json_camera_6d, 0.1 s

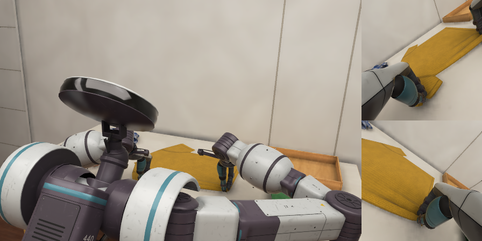R 185 274 1379, -2 95 30, 35 -28 89, 0, tips 21 47 154, 29 65 155, 5 61 154. L -163 255 1411, -2 95 30, -36 28 -89, 0, tips 20 -50 154, 30 -59 154, 5 -62 154. Base. Camera 1487, 3 -95 -30
{"right": {"position": [0.185, 0.274, 1.379], "rotation": [-0.935, -0.124, 0.331, 0.353, -0.276, 0.894], "gripper": 0.000, "thumb": [0.021, 0.047, 0.154], "index": [0.029, 0.065, 0.155], "middle": [0.005, 0.061, 0.154]}, "left": {"position": [-0.163, 0.255, 1.411], "rotation": [0.935, 0.123, -0.334, -0.355, 0.277, -0.893], "gripper": 0.000, "thumb": [0.020, -0.050, 0.154], "index": [0.030, -0.059, 0.154], "middle": [0.005, -0.062, 0.154]}, "base": [0.000, 0.000, 0.000]}

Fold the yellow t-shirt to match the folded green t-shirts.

{"right": {"position": [0.186, 0.273, 1.379], "rotation": [-0.935, -0.123, 0.332, 0.353, -0.271, 0.896], "gripper": 0.000, "thumb": [0.025, 0.085, 0.137], "index": [0.029, 0.040, 0.144], "middle": [0.007, 0.051, 0.149]}, "left": {"position": [-0.159, 0.248, 1.412], "rotation": [0.935, 0.122, -0.334, -0.355, 0.274, -0.894], "gripper": 0.000, "thumb": [0.026, -0.087, 0.136], "index": [0.028, -0.038, 0.143], "middle": [0.007, -0.051, 0.148]}, "base": [0.000, 0.000, 0.000]}
